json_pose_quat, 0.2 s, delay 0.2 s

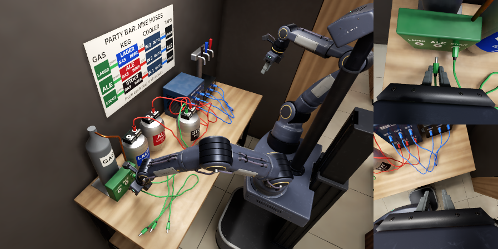R 276 -331 1163, 25 -5 -97, -21 -98 0, 31. L 572 452 850, 40 0 -91, 0 -100 0, 15. Base. Camera 106 814 1759, 36 -64 -68, -86 -50 1
{"right": {"position": [0.276, -0.331, 1.163], "rotation": [0.014, 0.986, -0.102, 0.128], "gripper": 0.031}, "left": {"position": [0.572, 0.452, 0.850], "rotation": [0.001, -0.978, -0.001, -0.207], "gripper": 0.015}, "base": [0.000, 0.000, 0.000]}

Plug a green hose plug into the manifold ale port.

{"right": {"position": [0.276, -0.332, 1.163]}, "left": {"position": [0.575, 0.452, 0.850], "rotation": [0.000, -0.978, -0.001, -0.208], "gripper": 0.000}}
